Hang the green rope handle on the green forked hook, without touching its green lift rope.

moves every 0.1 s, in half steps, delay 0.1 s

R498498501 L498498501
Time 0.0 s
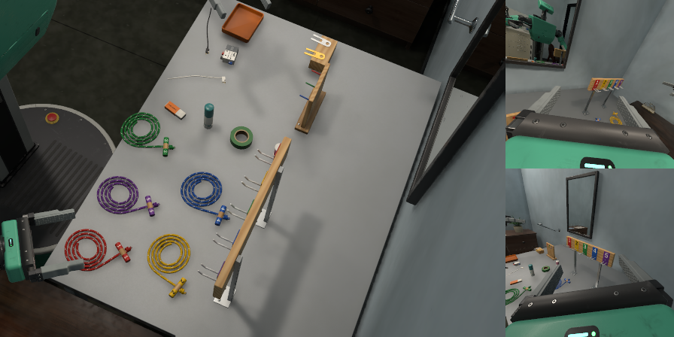C562 R448794363596507527528473408110e349865378 L528797506544507410412483456110e458830628

R499500503
R505504507503498501500
R515512516505496507500
R528520528509496512500e519500499
R540530538513494517500e527502503
R550540554514492520500e532502505
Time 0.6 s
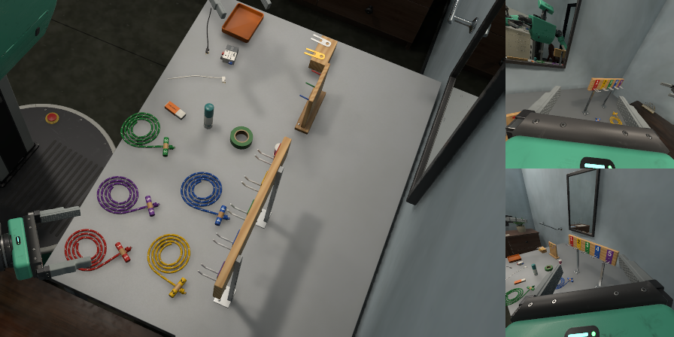C562 R452797367595511530532480407110e352865379 L528797506544507410412483456110e458830628

R554548565515490524500e536500504
R559556578518490530500e541500506
R564560589517492534500e547496506
R563564600514492537500
R559570612513492540500
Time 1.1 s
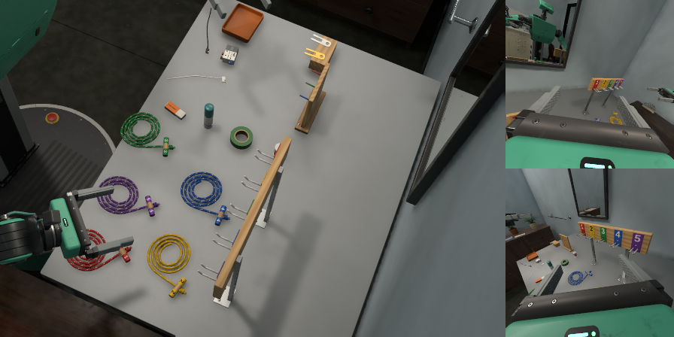C562 R469811387587529540541504409110e363865380 L528797506544507410412483456110e458830628

R555574623512494543500
R547578630508496544500e561490509
R536578630504498544500e560486505
R526580627499502543500e560484507
R517580624495504543500e562482511
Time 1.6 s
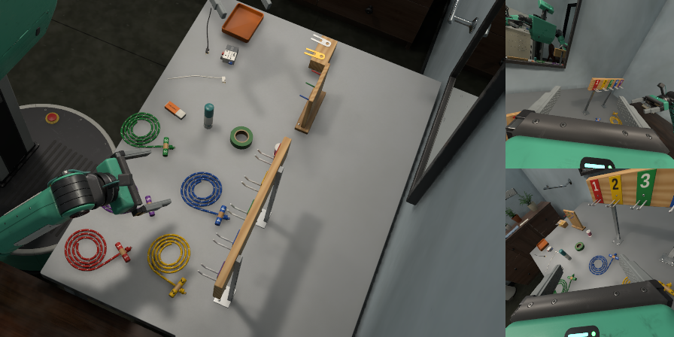C562 R483832419568557546538527412110e378863383 L528798507544507410412483456110e458830628

R507580621489506538500e563480513
R497578612486510535500e561480513 L496498500
R491576600483512530500e556478513
R484570587482512526500e554478512
R479566574480514520500e550478513
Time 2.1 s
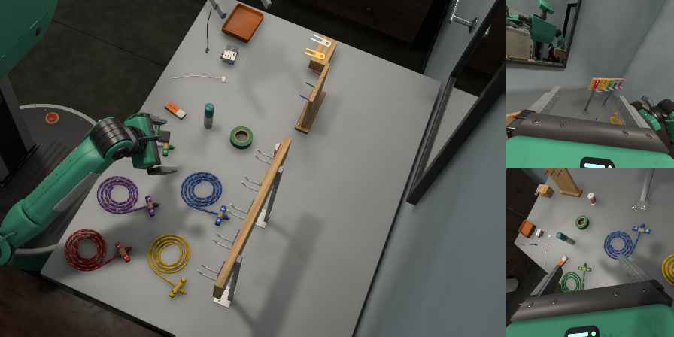C562 R484853449549580534521526406110e394858386 L528797507544507410412483456110e458830628

R478560560478514517500e545478513
R478554549479514512500e541478512
R478548538481514507500e536480510
R478542532482512503500e531482510
R481534522484510502500e527484509
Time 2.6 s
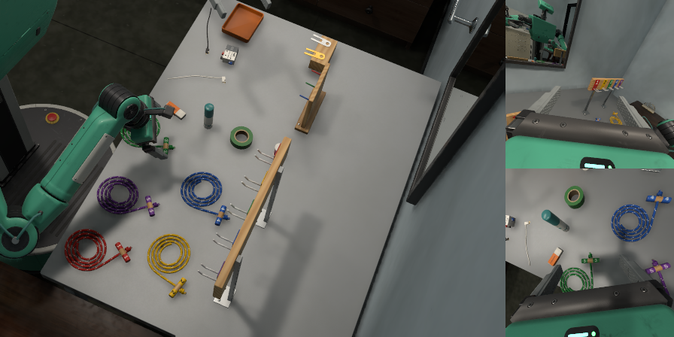C562 R479869463542590512506510401110e404852389 L528798507544507410412483456110e458830628

R484528515487508500500e522486507
R486520509491506499500e515490505
R490512508494504500500e512492504
R495504504
hold
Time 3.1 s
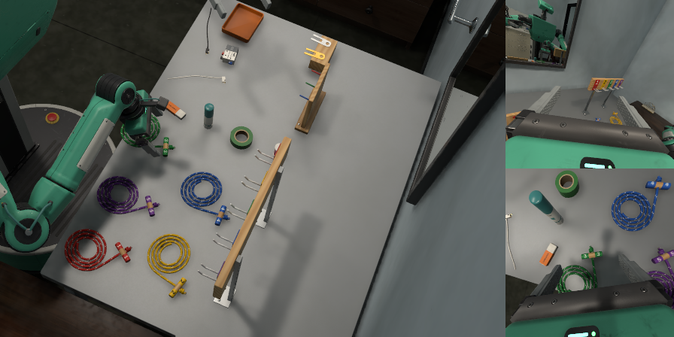C562 R476875467542591500500500400110e407850390 L528797507544507410412483456110e458830628

R497500499
hold
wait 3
R496496500
hold
hold
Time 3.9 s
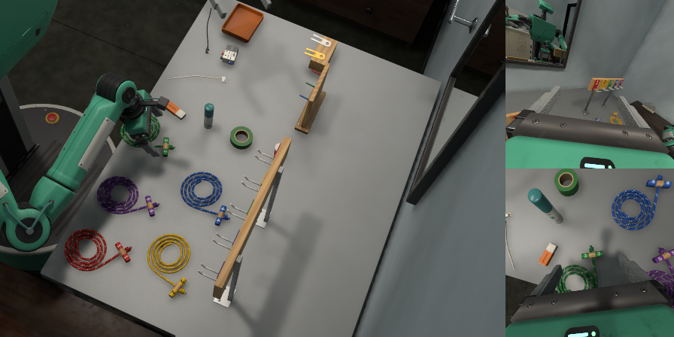C562 R476875467541591500500500400110e407850390 L528798507544507410412483456110e458830628

R497498499
hold
R497498499499500498464
R503510497
R512524493
R517536494
R519540495502502499500
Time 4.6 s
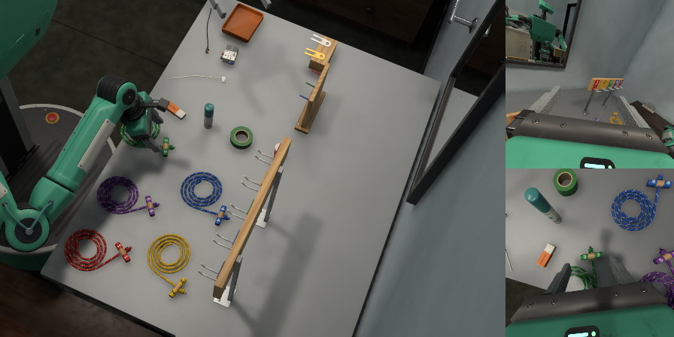C562 R478878466542591500500500400074e406851390 L528797507544507410412483456110e458830628

R516540496
R512534498
R506526498
R504520499
R501512497
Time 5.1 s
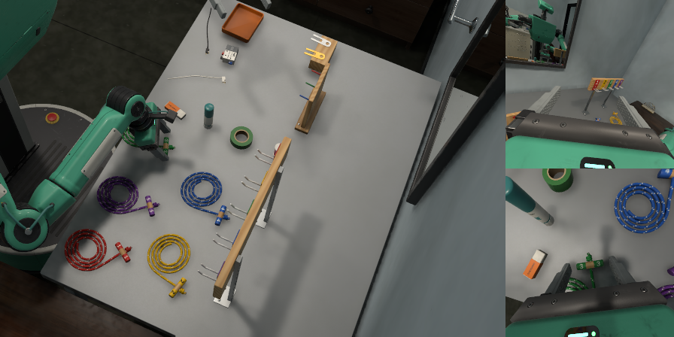C562 R482888465542591500499501400074e405853391 L528797507544507410412483456110e458830628

hold
hold
R498498501500500500466
hold
hold
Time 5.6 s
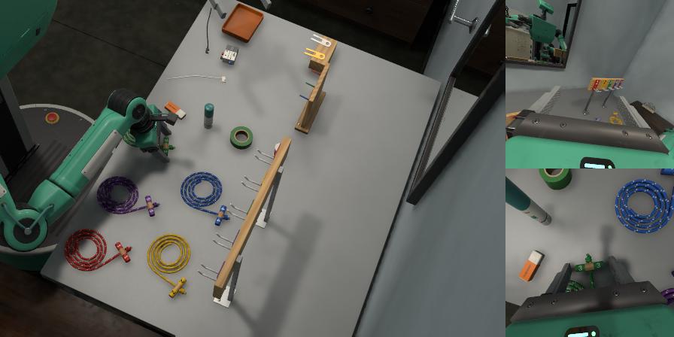C562 R482889465542591500499501400054e405854391 L528798507544507410412483456110e458830628

hold
hold
hold
R496476495
R498452490
R501428480
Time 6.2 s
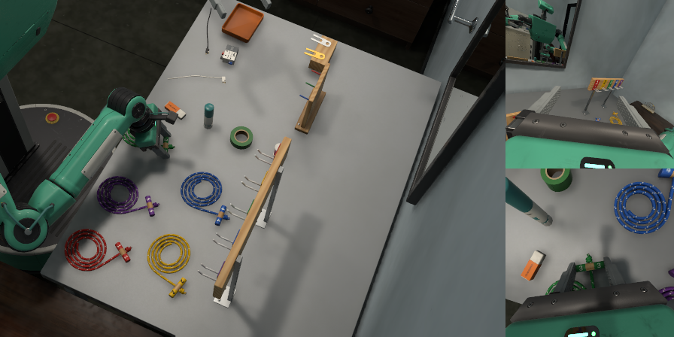C562 R482884464542591500499501400053e405852390 L528797507544507410412483456110e458830628

R504416471
R509410456
R513410444
R516414434
R517418427
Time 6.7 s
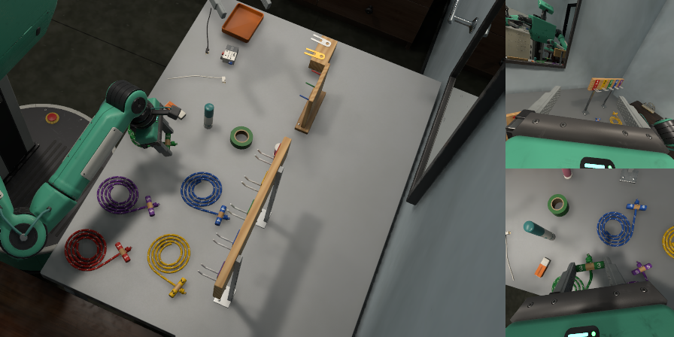C562 R485862452542591501499501400053e408841382 L528798507544507410412483456110e458830628

R520424424499502498500
R523430421499504496500
R524432416497512486500
R527434413495520476500
R531436413493524471500
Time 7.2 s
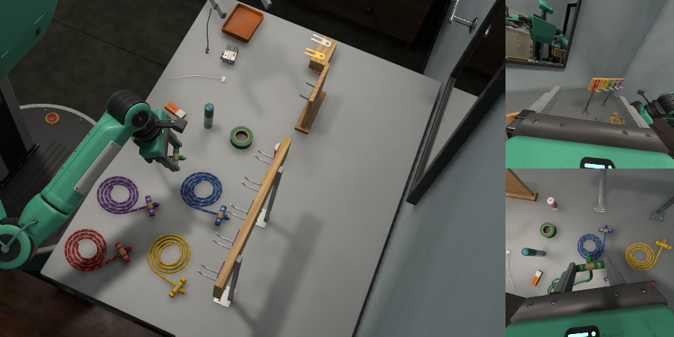C562 R492843431550586495491500400053e405831371 L528798507544507410412483456110e458830628

R534442414493524471500
R540444412492524469500
R543446415493524471500
R548450422493524471500
R551456432494522472500
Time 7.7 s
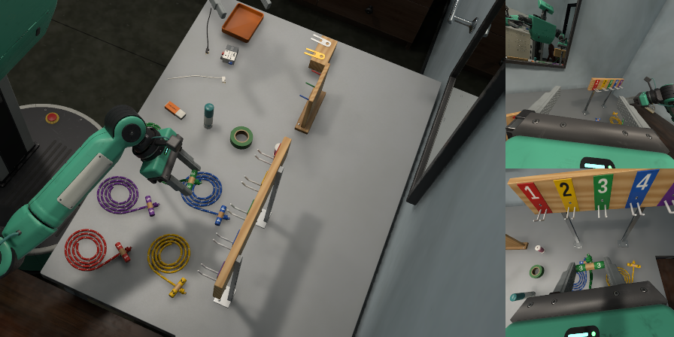C562 R503829409568570477469499405053e401827366 L528797507544507410412483456110e458830628

R547468448494518479500
R537476467496512484500
R520486486496506491500
R505494496
hold
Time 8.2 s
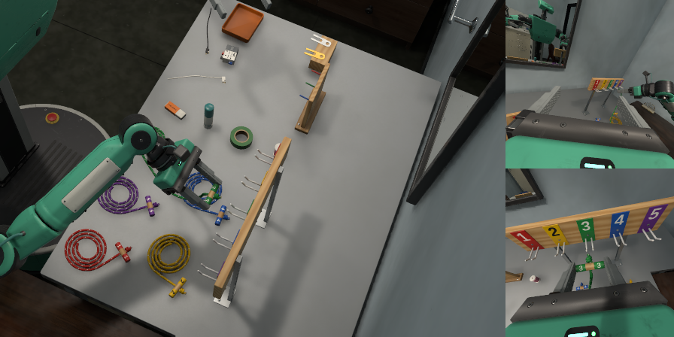C562 R511824401573561468460500408053e402826367 L528798507544507410412483456110e458830628

hold
hold
hold
hold
hold
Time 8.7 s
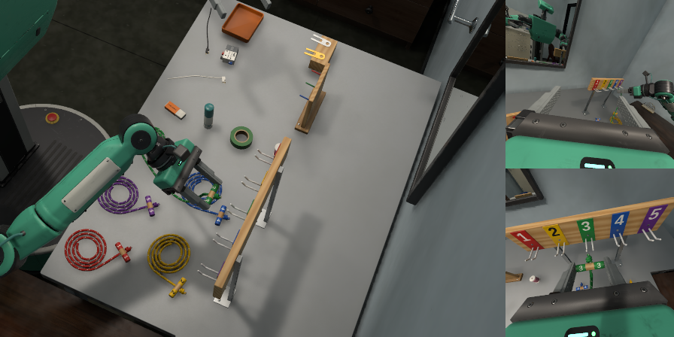C562 R511824401573561468460500408053e402826367 L528798507544507410412483456110e458830628

R512498491
R528498483501500497500
R538498477
R540498476501502497500
R539498479
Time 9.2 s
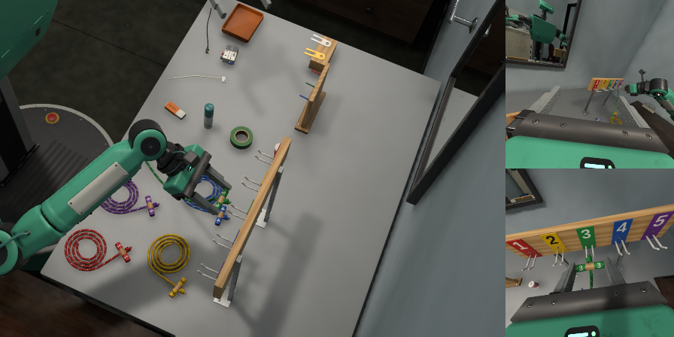C562 R519824397573560468460501409053e405825368 L528798507544507410412483456110e458830628

R535500485
R524508489499500498500
R514514491
R504516494
R499512498
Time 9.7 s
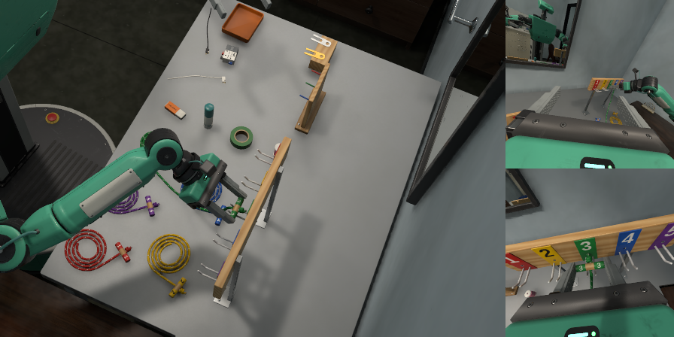C562 R525827394574560468459501409053e407825370 L528797507544507410412483456110e458830628

hold
hold
hold
hold
R498500501500500500514
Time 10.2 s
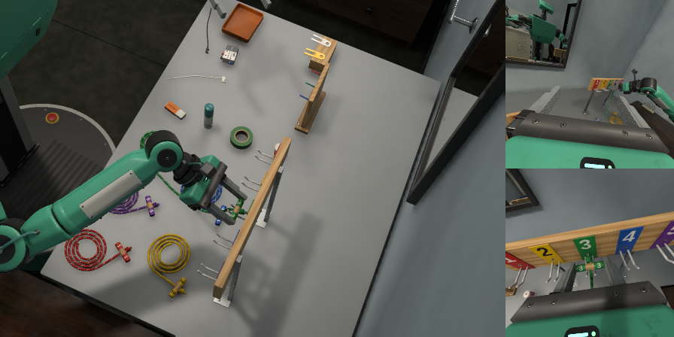C562 R525828394574559468459501409053e407825370 L528798507544507410412483456110e458830628

hold
hold
hold
R494494500
R482484504
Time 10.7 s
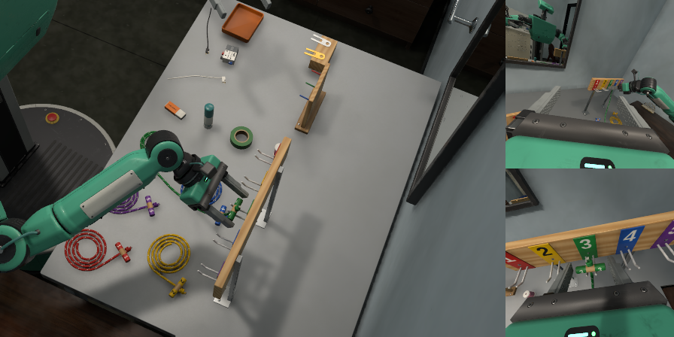C562 R525828394574559468459501409067e407825370 L528798507544507410412483456110e458830628

R467474510
R449462519
R436456524502500499512
R430456529
R428460529
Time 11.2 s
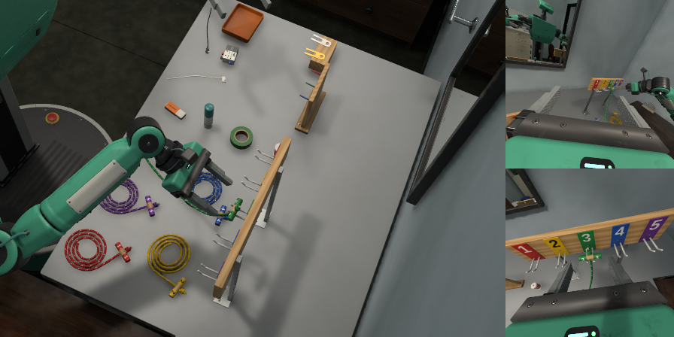C562 R512819400574559468460502409079e403824367 L528797507544507410412483456110e458830628

R437468526
R451478518
R472488511
hold
hold
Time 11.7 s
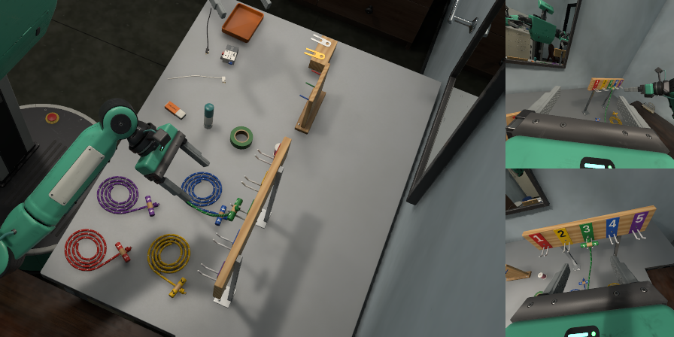C562 R502814404574559468459502409079e401823365 L528797507544507410412483456110e458830628

hold
hold
hold
hold
hold
